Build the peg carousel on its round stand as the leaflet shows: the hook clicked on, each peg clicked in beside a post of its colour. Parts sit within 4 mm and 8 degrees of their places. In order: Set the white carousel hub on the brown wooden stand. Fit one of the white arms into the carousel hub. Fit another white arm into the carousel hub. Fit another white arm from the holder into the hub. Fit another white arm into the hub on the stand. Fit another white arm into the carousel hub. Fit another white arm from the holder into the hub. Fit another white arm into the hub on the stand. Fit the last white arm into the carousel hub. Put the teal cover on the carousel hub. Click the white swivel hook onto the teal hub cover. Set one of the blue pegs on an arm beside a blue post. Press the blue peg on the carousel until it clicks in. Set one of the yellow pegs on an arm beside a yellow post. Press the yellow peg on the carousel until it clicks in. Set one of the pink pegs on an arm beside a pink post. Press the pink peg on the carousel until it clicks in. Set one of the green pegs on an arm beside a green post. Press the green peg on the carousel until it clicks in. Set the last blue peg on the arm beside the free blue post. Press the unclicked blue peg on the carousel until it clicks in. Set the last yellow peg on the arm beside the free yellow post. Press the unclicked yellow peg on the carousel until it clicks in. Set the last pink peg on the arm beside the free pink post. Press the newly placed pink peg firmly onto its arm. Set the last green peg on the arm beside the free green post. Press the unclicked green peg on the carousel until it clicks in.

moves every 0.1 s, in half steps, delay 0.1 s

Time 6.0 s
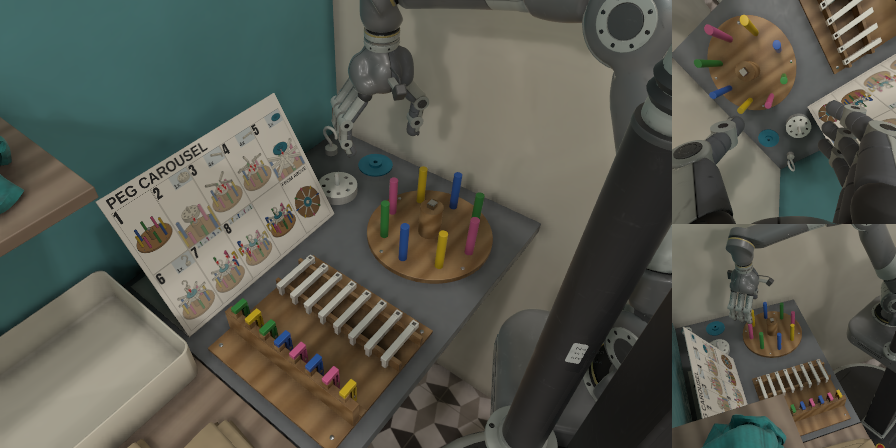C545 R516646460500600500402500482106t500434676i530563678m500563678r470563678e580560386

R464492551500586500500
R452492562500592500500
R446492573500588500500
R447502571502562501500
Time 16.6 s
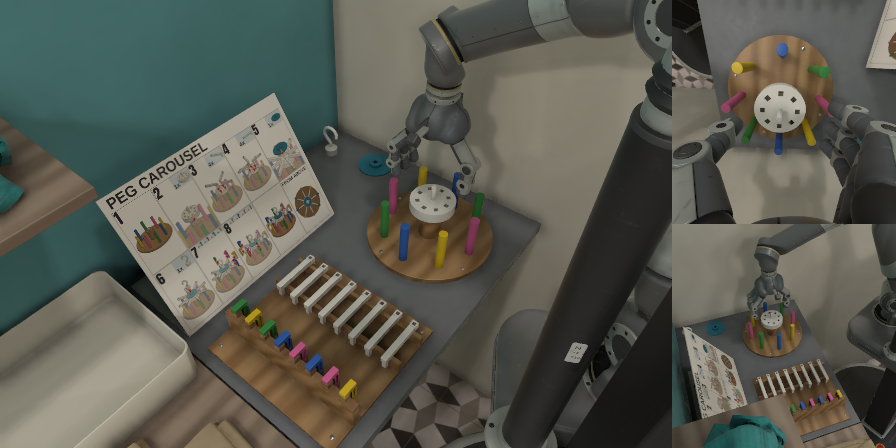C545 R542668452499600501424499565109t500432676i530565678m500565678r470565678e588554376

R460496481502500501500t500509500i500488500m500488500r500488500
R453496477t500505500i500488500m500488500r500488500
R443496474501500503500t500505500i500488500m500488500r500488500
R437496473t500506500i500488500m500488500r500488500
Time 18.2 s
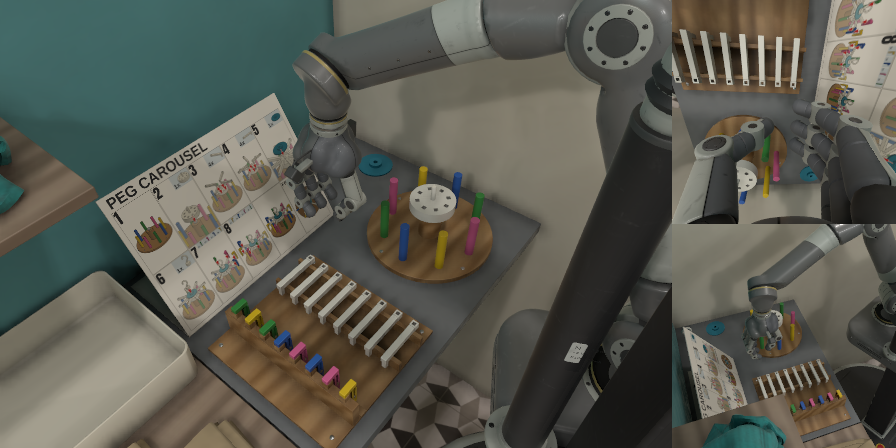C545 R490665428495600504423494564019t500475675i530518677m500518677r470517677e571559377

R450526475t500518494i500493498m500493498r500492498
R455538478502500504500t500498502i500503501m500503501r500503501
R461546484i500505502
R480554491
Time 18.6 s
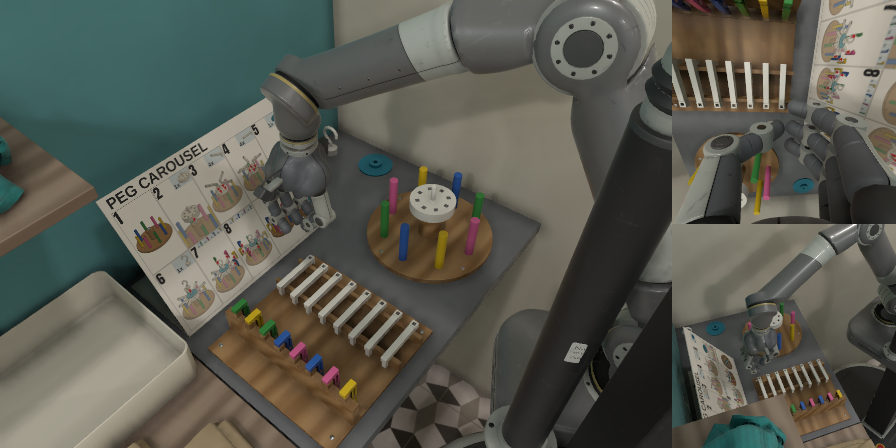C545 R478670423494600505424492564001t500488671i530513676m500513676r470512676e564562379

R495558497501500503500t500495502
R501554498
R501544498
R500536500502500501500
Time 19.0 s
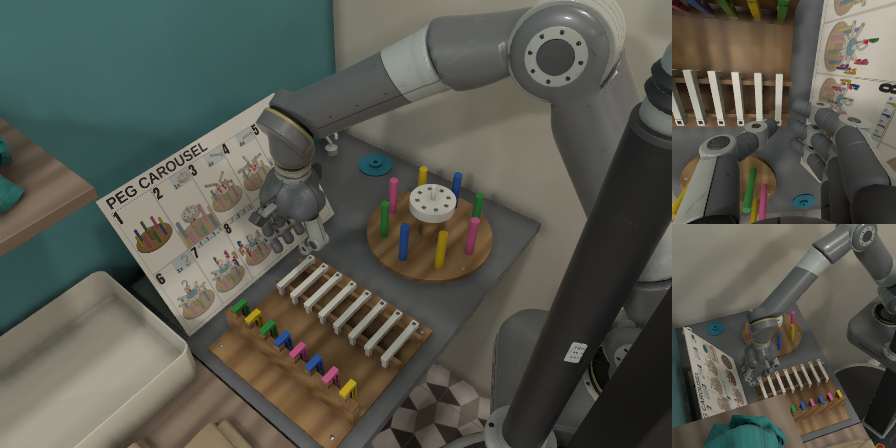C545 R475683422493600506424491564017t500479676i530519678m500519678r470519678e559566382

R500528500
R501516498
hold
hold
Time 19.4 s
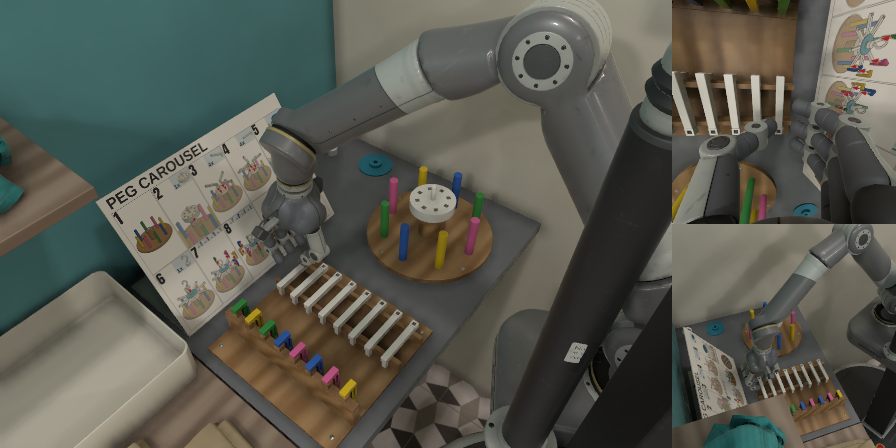C545 R475689422492600507424490564017t500479676i530519678m500519678r470519678e557568383

hold
hold
R502514501
R502528501
R501534503
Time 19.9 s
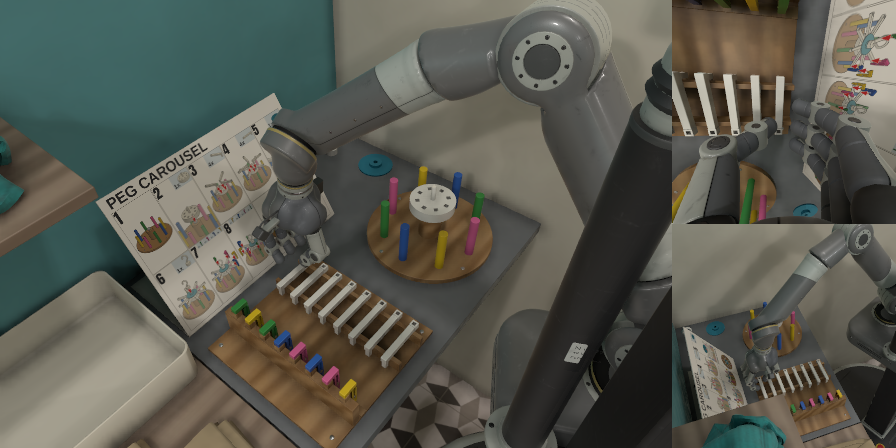C545 R475690422492599507424490564017t500479676i530519678m500519678r470519678e557568384

R498530503
R497522505
R494514506
R496508502
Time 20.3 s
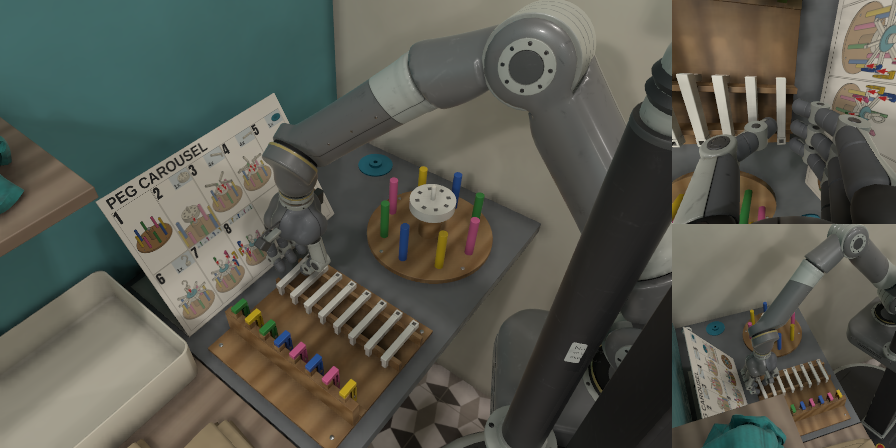C545 R475696422492600506424490564017t500479676i530519678m500519678r470519678e554571386

hold
hold
R502498501
hold
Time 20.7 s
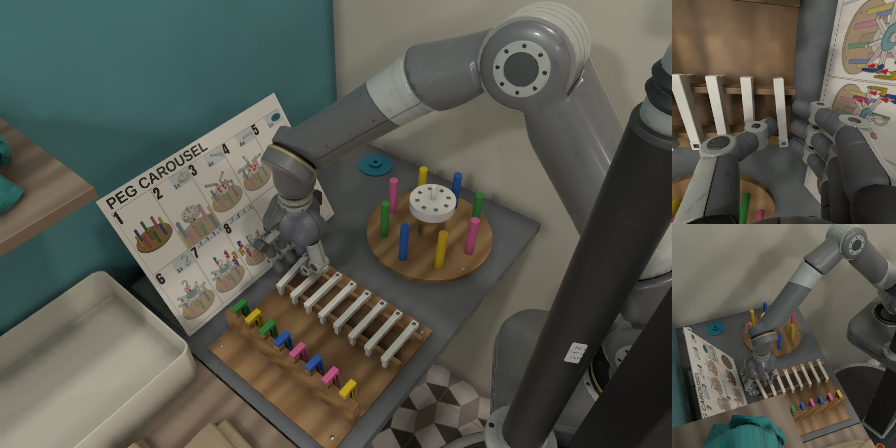C545 R474698423492599507424490564017t500479676i530519678m500519678r470519678e554571386

hold
R502498501
hold
hold
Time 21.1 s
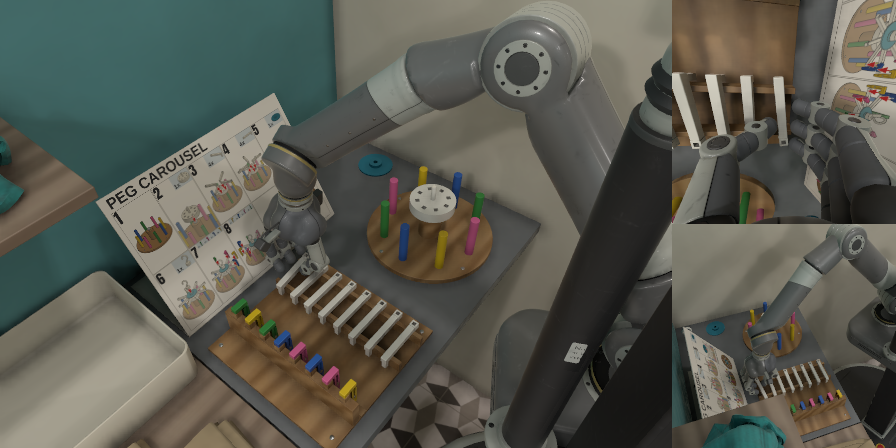C545 R475697423492599507424490564017t500479676i530519678m500519678r470519678e554571386

hold
R500502500t500505500i500495500m500496500r500495500
hold
Rt500505500i500495500m500495500r500495500
Rt500505500i500495500m500495500r500495500
Rt500500499i500499500m500495500r500499500
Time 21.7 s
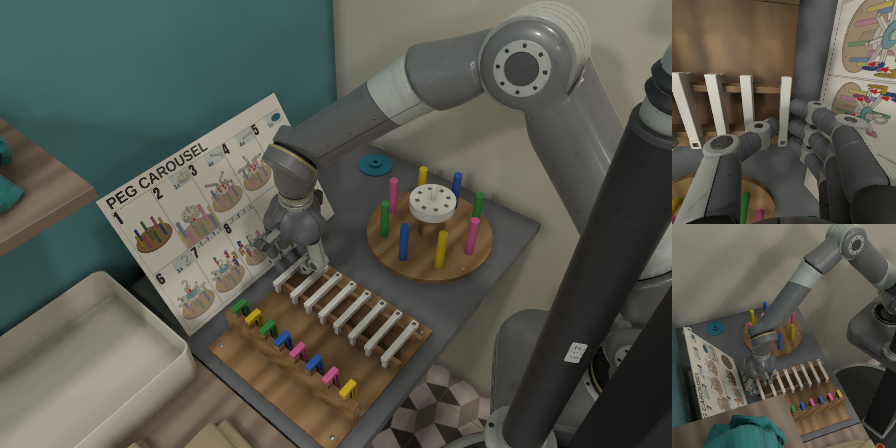C545 R475698423492599507424490564010t500482676i530515678m500516678r470515678e554571386

R500498500t500507497i500497498m500498499r500496498
R501480498t500519491i500490495m500492496r500490495
R500458500t500530484i500485493m500487493r500485493
R500430500t500532483i500483493m500485493r500484493
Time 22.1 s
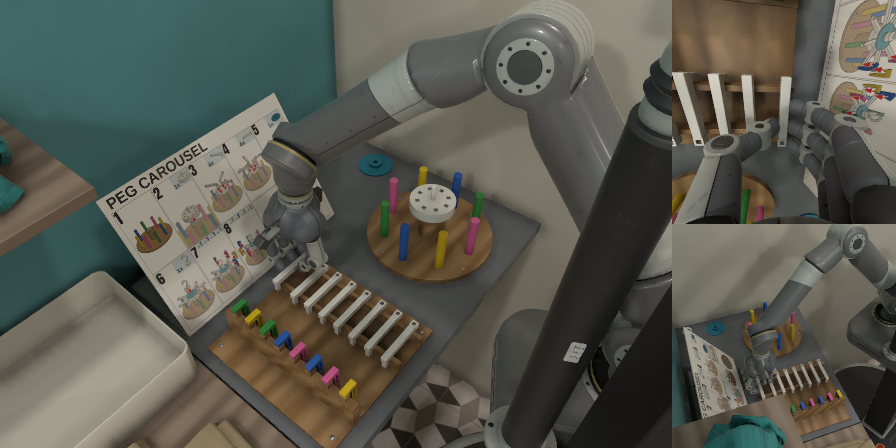C545 R475694423492599507424490564006t500483675i530514678m500513678r470513678e555571386

R503412502
R515402506t500530484
R530404515
R555422530
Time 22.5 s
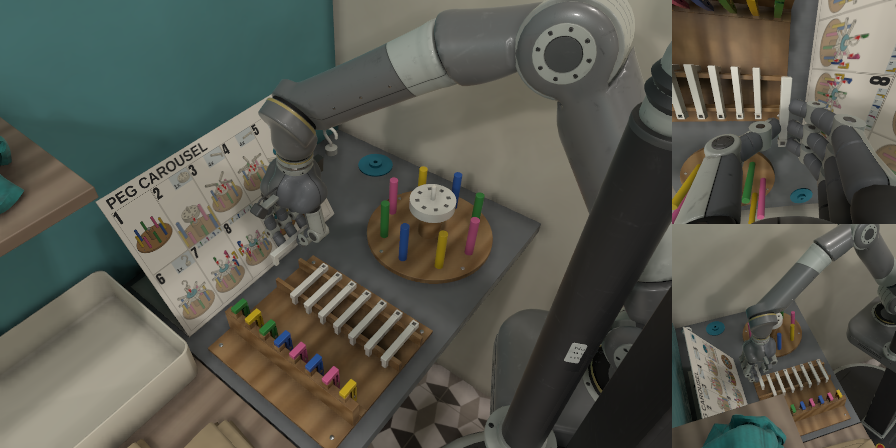C545 R477675424492599507424489564005t500484675i530514678m500513677r470513678e561564381

R575446542
R587470549
R591488551
R595498551500500500500
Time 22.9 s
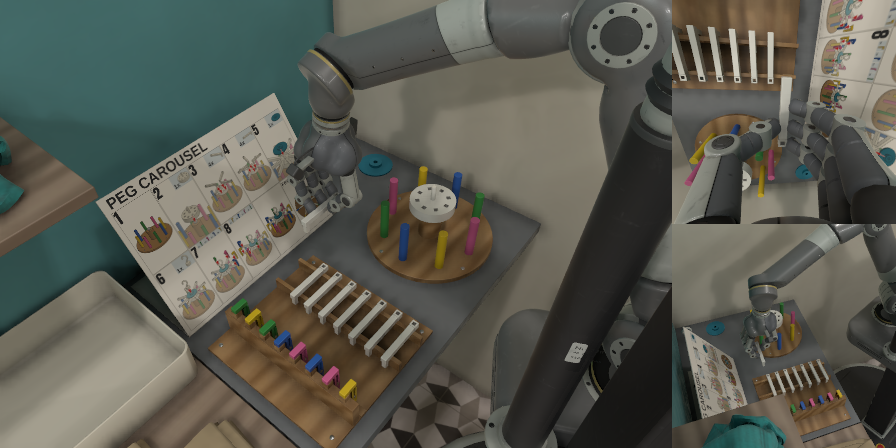C545 R494665433492599507424489564005t500484675i530514678m500513677r470513678e573558377

R595500551
R595500551
R595500551
R595500551
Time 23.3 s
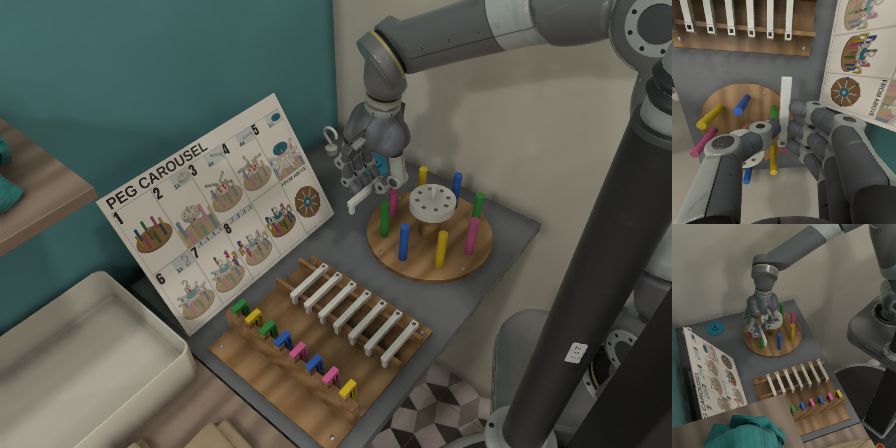C545 R515665445491599507424489564005t500484675i530514678m500513677r470513678e582555375

R595500551
R594500553
R593500552
R594500550
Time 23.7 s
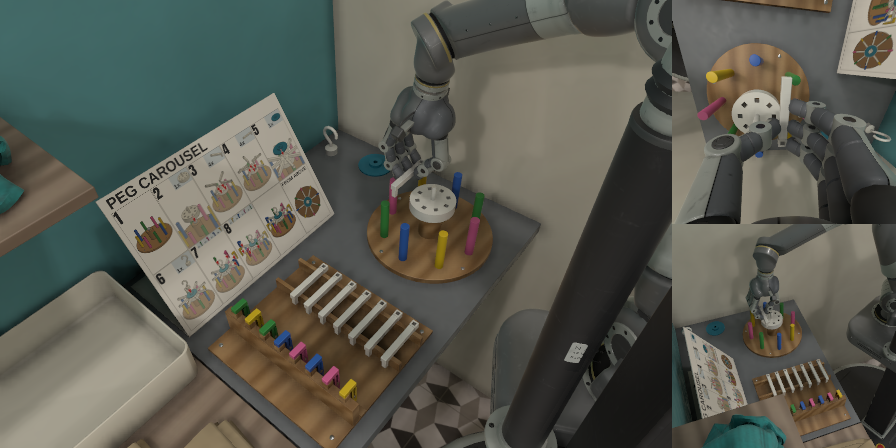C545 R536665456491599507424489564005t500484675i530514678m500513677r470513678e588554375

R594502550
R584510547
R570520539
R539532520
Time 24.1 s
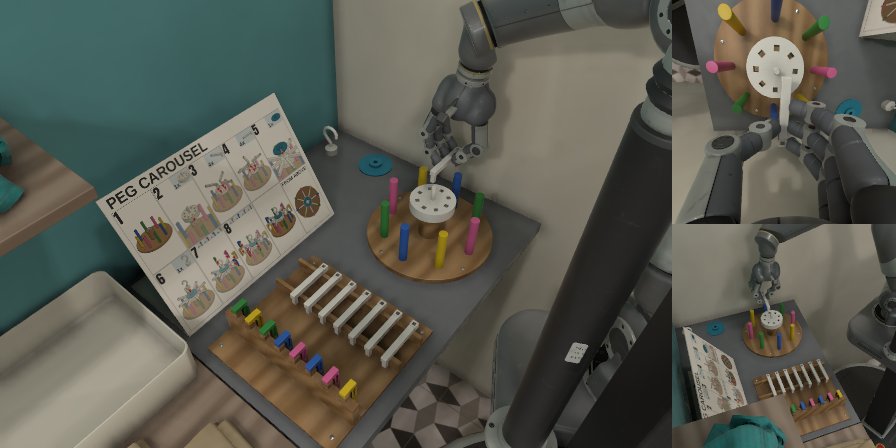C545 R555666467491599507424489564005t500484675i530514678m500513677r470513678e593555378

R513538505
R498524499501500498500
hold
hold
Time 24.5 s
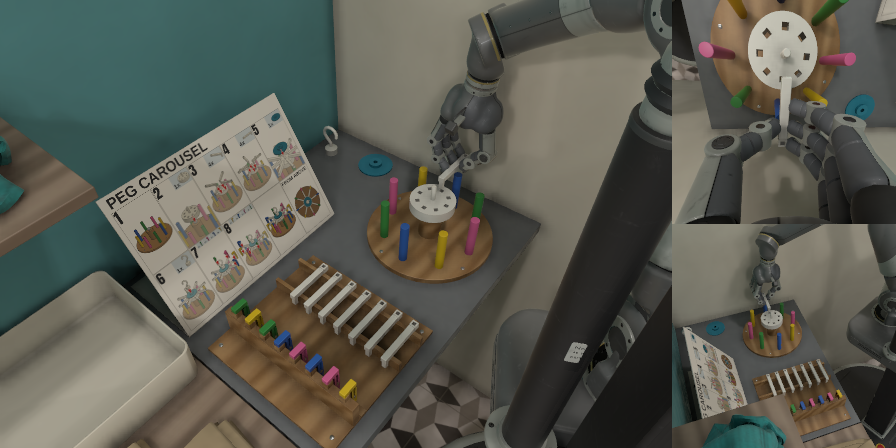C545 R558672468492599507424490564005t500484675i530514678m500513677r470513678e594556382

hold
R500500500
hold
hold
R500502500
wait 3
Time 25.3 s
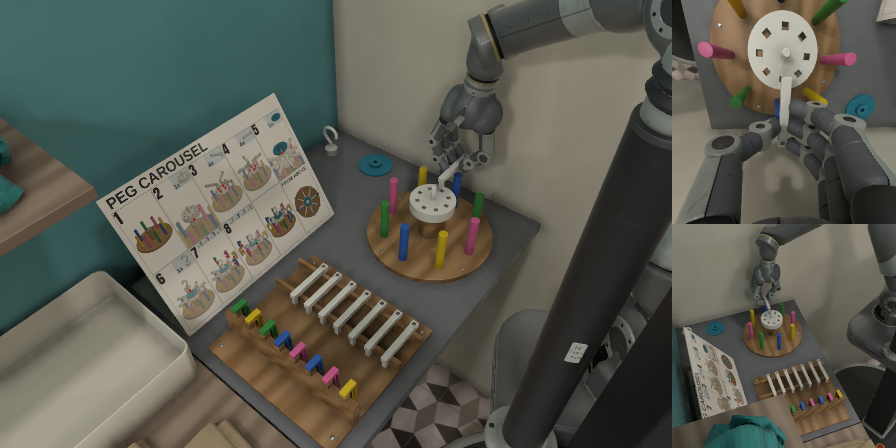C545 R558672468492599507424490564005t500484675i530514678m500513677r470513678e594556382

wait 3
R501502498
R502506501497498501500
R502508501
R502510501
R501510498
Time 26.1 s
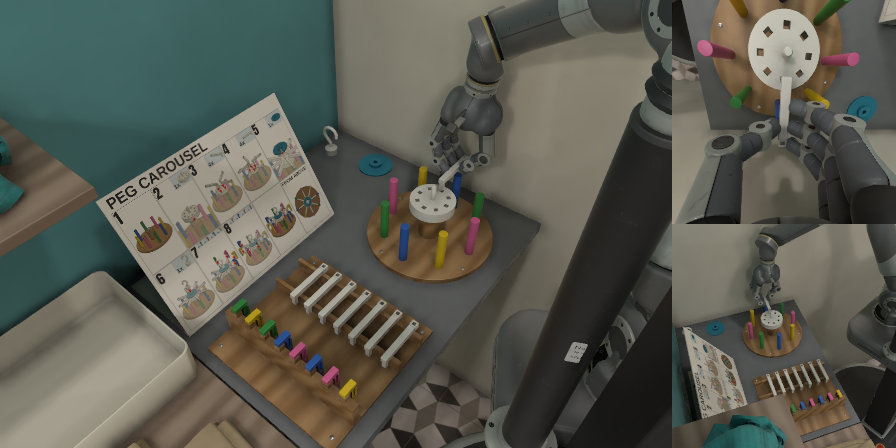C545 R558674468492600505423490563005t500484675i530514678m500513677r470513678e594557383

R500510500
R502510501
R500510500
R500510500
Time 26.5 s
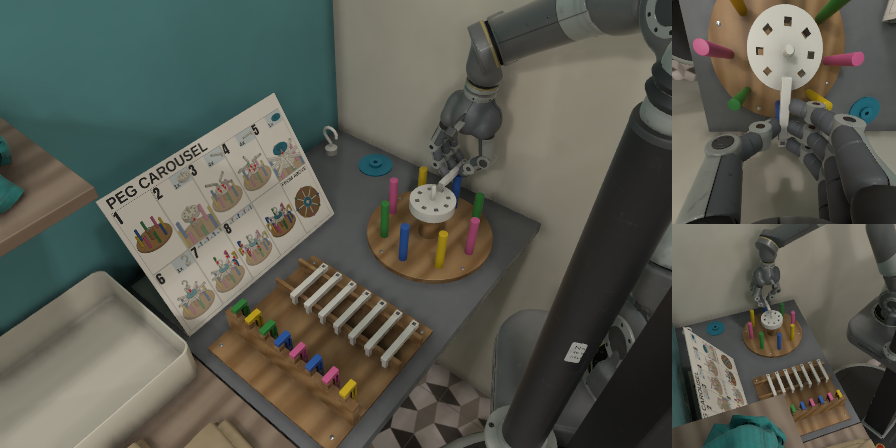C545 R559676468492599506423490563005t500484675i530514678m500513677r470513678e594557384

R500512500
R500512500
R500510500
R500506500
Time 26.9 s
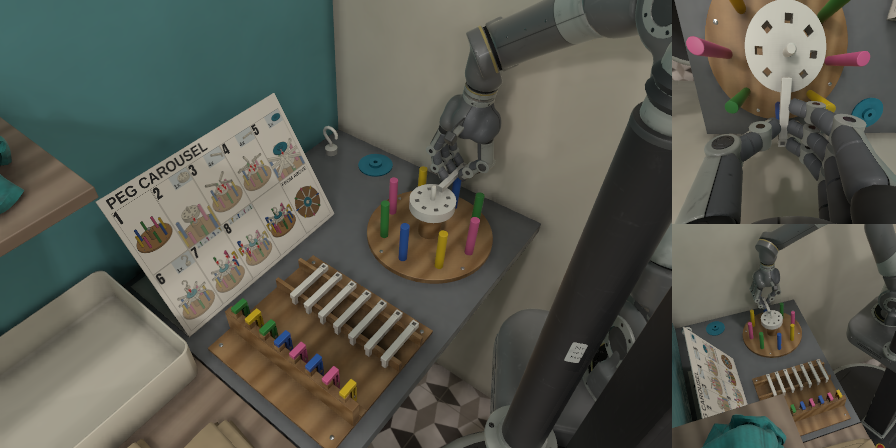C545 R558679468492600505423490564005t500484675i530514678m500513677r470513678e594558386

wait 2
Rt500515493i500491497m500492497r500491497
Rt500499500i500499500m500499500r500499500
Rt500499500i500501500m500501500r500501500
R500496500t500498500i500503500m500503500r500503500
R501480498t500498500i500503500m500503500r500503500
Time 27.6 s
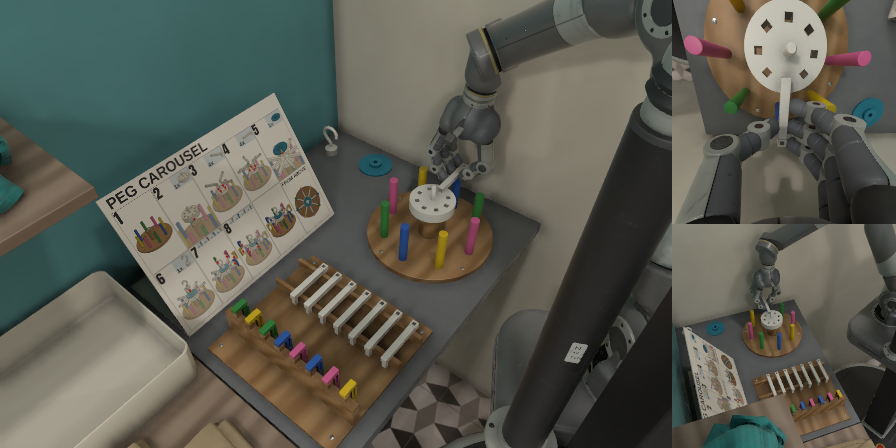C545 R558679468492599506423490563009t500482675i530515678m500514678r470514678e594558386

R497458498
R480446486
R457446470t500499500i500502500m500502500r500502500
R432466453t500499500r500502500
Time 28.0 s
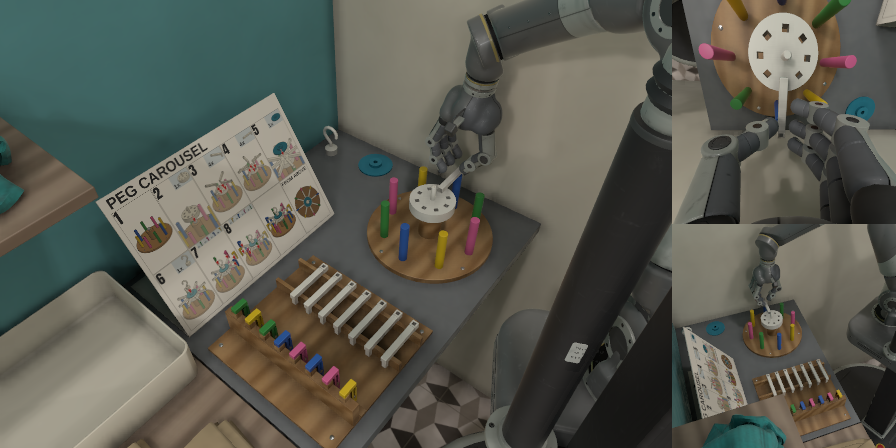C545 R557671467492599506423490563013t500480676i530517678m500517678r470517678e594556382

R416490442t500498500m500502500r500502500
R409500438i500501500
R407500437
R410500436
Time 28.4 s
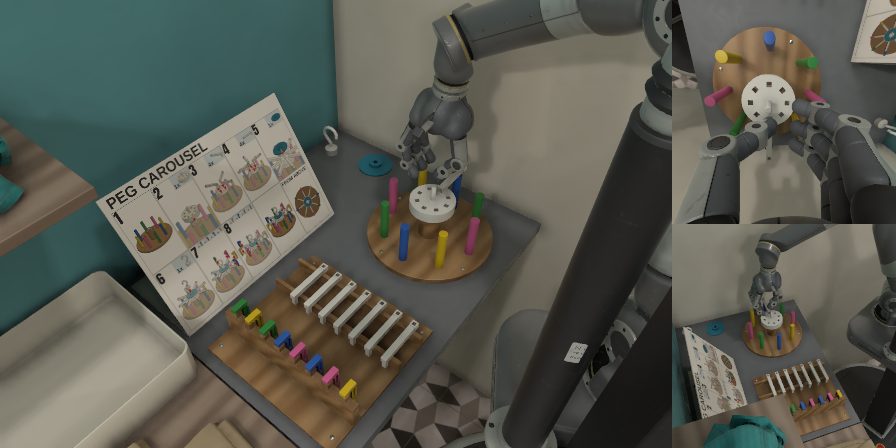C545 R539667455492599506423490563017t500479676i530519678m500519678r470519678e590554375

R410500436500500500500
R407500437
R407500437
R409500438
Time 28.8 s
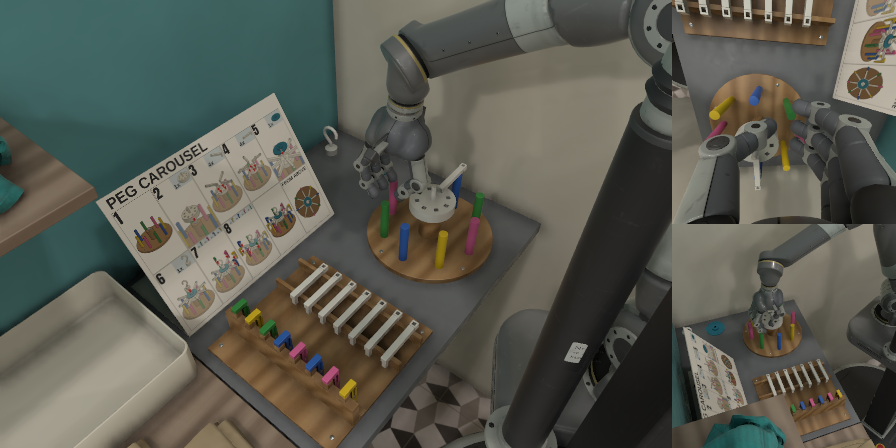C545 R519667441492600506423490563017t500478676i530519678m500519678r470519678e585554373

R409500438
R409500438
R410506436
R414522441502502501500
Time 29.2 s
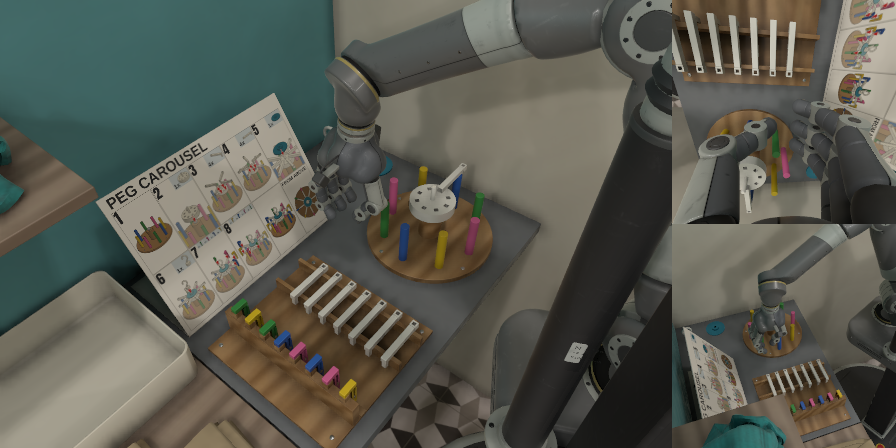C545 R499667427492600506423490564017t500478676i530519678m500519678r470519678e577555373

R425544447
R452568467
R482584487
R498574499
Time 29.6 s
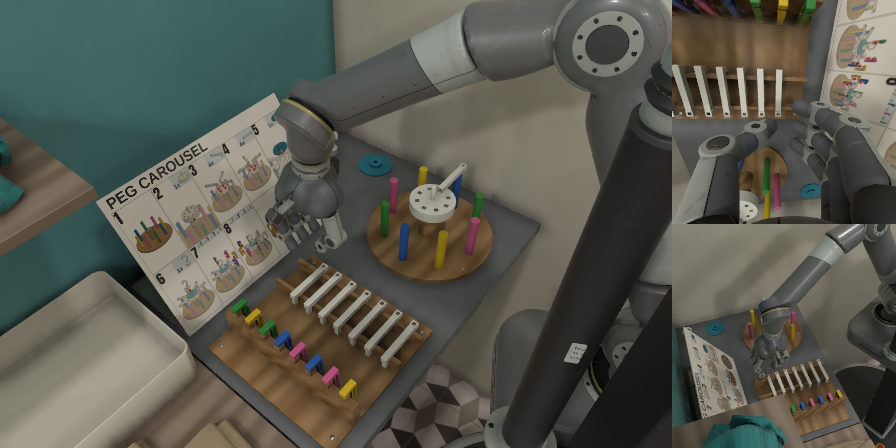C545 R483677416493600507424490564018t500478676i530519678m500519678r470519678e567560376

R502552501
R503526499
R503508499
hold
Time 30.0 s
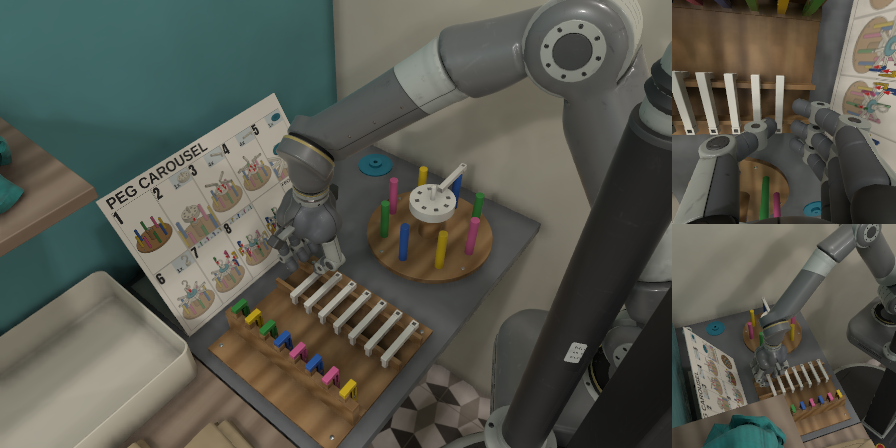C545 R482689416492599507424490564018t500478676i530519678m500519678r470519678e563563380

hold
R500514500
R500528500
R499534502
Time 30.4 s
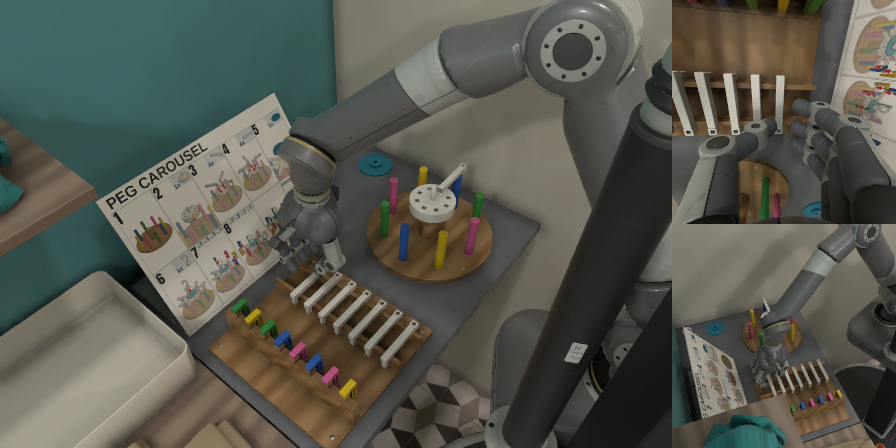C545 R482690416492599507424490564018t500478676i530519678m500519678r470519678e562564380

R499530502
R498524503
R494516506
hold
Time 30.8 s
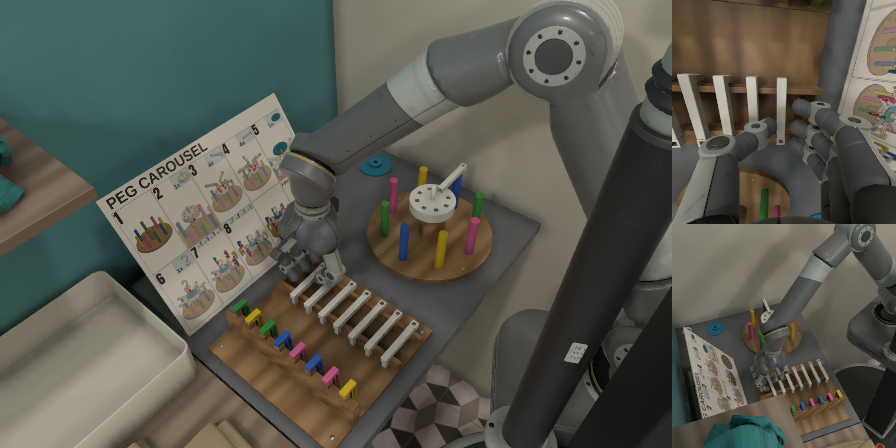C545 R482697416492599507424490564018t500478676i530519678m500519678r470519678e559566383

hold
hold
hold
R500502500t500504500i500496500m500497500r500496500
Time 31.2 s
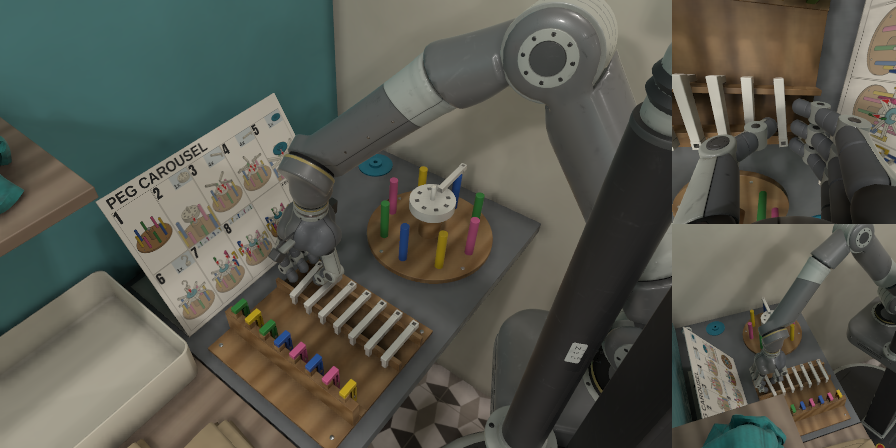C545 R481697417492599507424490564018t500478676i530519678m500519678r470519678e559567383

Ri500495500m500496500r500495500
Rt500504500i500495500m500496500r500495500
Rt500504500i500495500m500496500r500495500
Rt500499500i500495500m500496500r500494500
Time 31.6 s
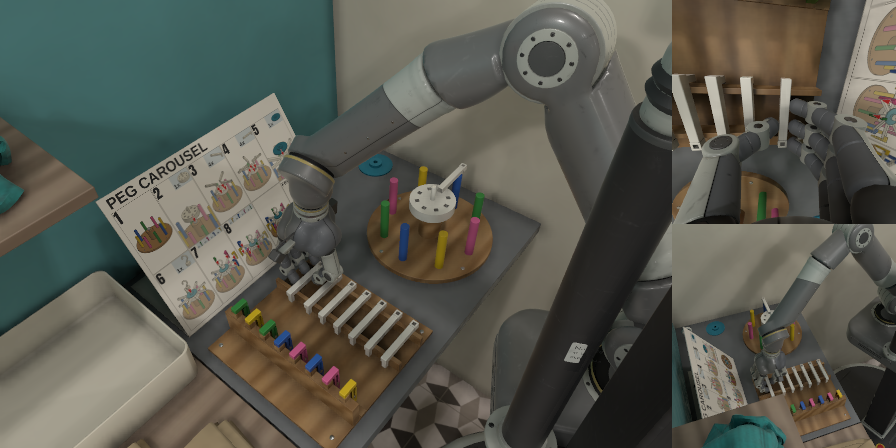C545 R481698417492599507424490564011t500481676i530515678m500516678r470515678e558567384

R502498501t500499500i500500499m500496500r500500499
R502482501t500501499i500498499m500501500r500498499
R500460500499502502500t500515495i500494498m500496498r500494498
R500432500499516502500t500526488i500487495m500489495r500487495
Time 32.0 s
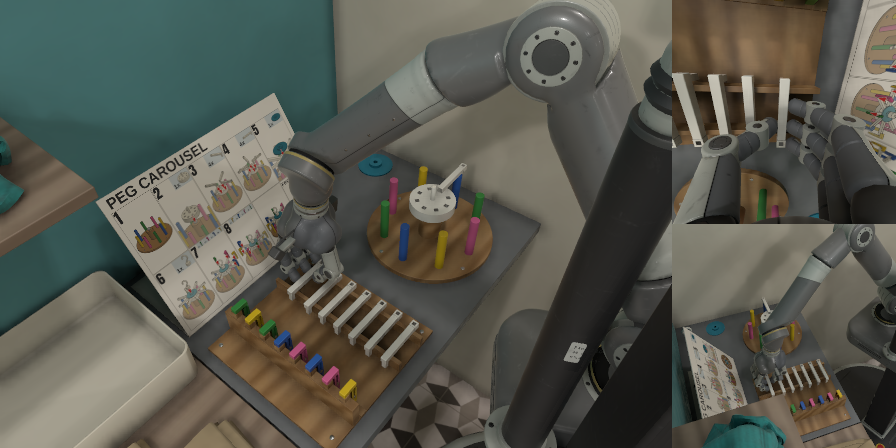C545 R481695417492599507424490564010t500480676i530513678m500514678r470513678e559566383

R504410500498530499500t500532483i500482492m500484493r500482493
R515402502497542498500i500481492m500484493r500482492
R531404506497550498500m500484493
R556420514497556498500
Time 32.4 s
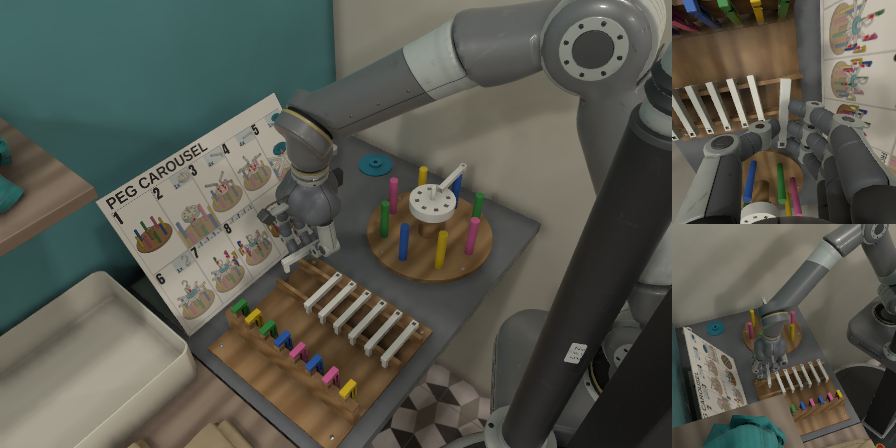C545 R484676418493600507443491581006t500484675i530513678m500513677r470513678e565560376

R578442520498556496500
R595468523498552496500
R601488525499546497500
R603498526501544498500
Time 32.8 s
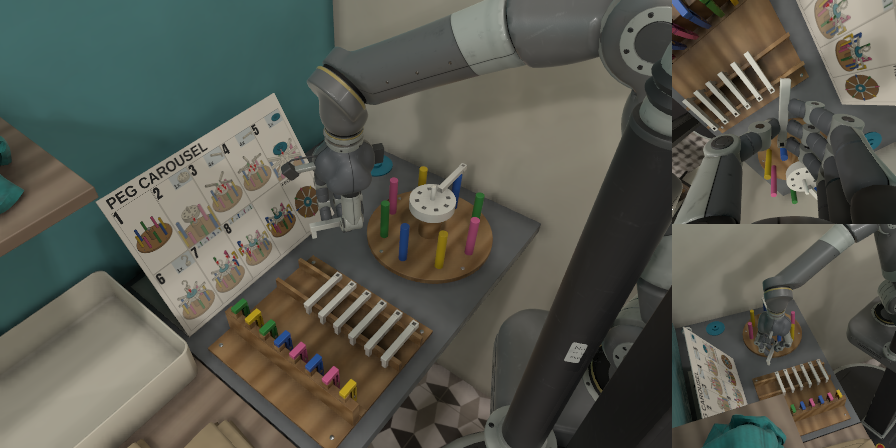C545 R502665422498600507480492598005t500484675i530513678m500513677r470513678e576554367

R603500526499542497500
R605500527499542497500
R603500526501542498500
R601500525501542498500
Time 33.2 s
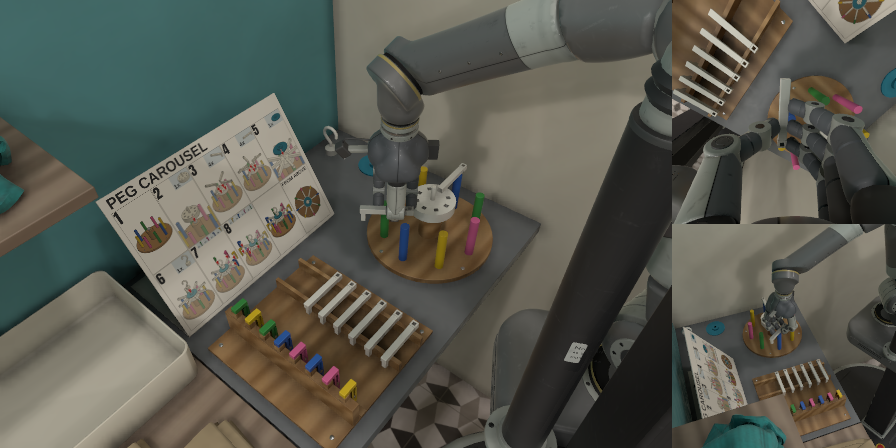C545 R525665427501600508512492599005t500484675i530513678m500513677r470513678e585550361

R603500526501542498500
R605500527501542498500
R601502525502542497500
R590510520502542497500
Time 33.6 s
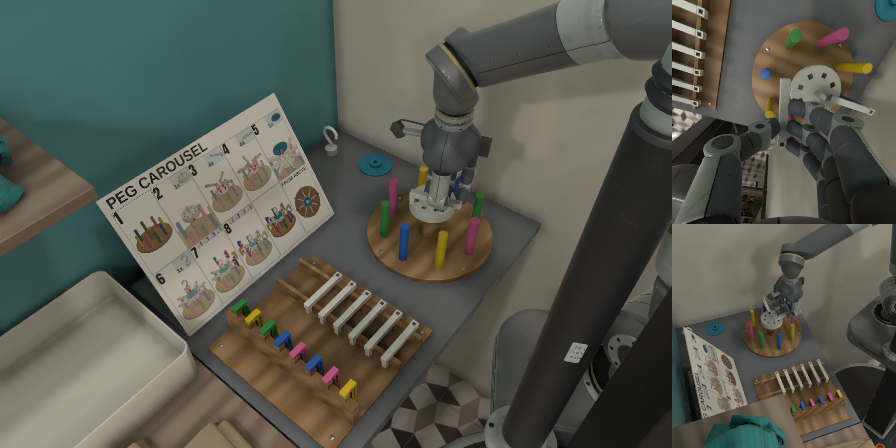C545 R548665433503600508543491590005t500484675i530513678m500513677r470513678e592549355

R573522517503538499500
R544532512503526499500
R514536504501512498500
R500524500
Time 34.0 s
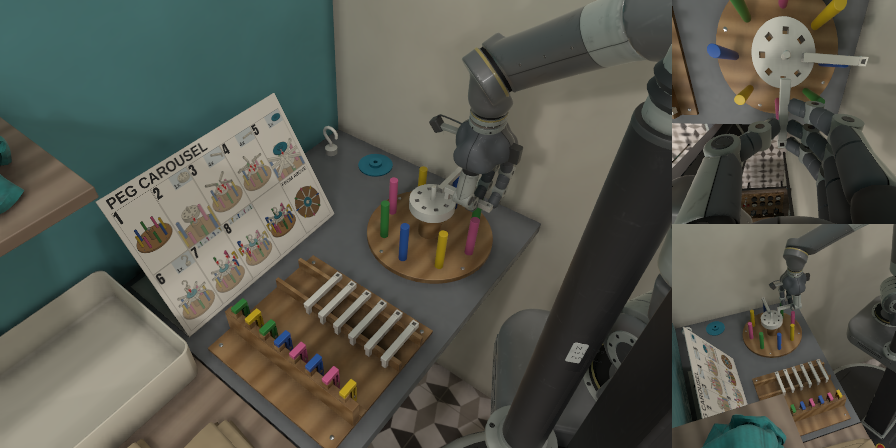C545 R561670436506600508564490576005t500484675i530513678m500513677r470513678e594548355

hold
hold
hold
hold
